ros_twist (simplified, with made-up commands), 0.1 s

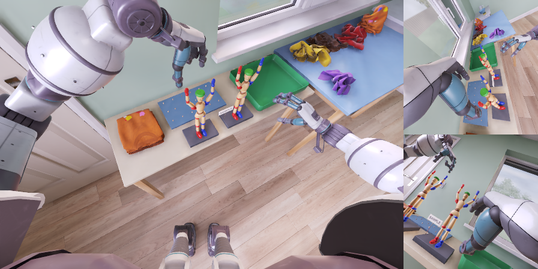R 581 -361 890, 56 65 -51, 34 38 86, 100, tips 22 -2 153, 34 118 154, 9 118 154. L 533 36 1150, 1 0 -100, -80 60 0, 63, tips 21 -1 153, 21 -115 155, 8 -54 93. Base. Camera 109 -1 1518, 47 0 -88, 1 -100 0

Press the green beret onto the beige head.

right_twist: {linear: {x: 0.000, y: 0.000, z: 0.000}, angular: {x: 0.00, y: 0.00, z: 0.00}}
right_gripper: {position: 0.099}
right_thumb: {thumb_x: 0.000, thumb_y: 0.000, thumb_z: 0.000}
right_index: {index_x: 0.000, index_y: 0.000, index_z: 0.000}
right_middle: {middle_x: 0.000, middle_y: 0.000, middle_z: 0.000}
left_twist: {linear: {x: -0.087, y: 0.221, z: 0.002}, angular: {x: 0.00, y: 0.00, z: 0.00}}
left_gripper: {position: 0.064}
left_thumb: {thumb_x: 0.000, thumb_y: 0.000, thumb_z: 0.000}
left_index: {index_x: 0.000, index_y: 0.000, index_z: 0.000}
left_middle: {middle_x: 0.000, middle_y: 0.000, middle_z: 0.000}
cmd_vel: {linear: {x: 0.000, y: 0.000}, angular: {z: 0.00}}
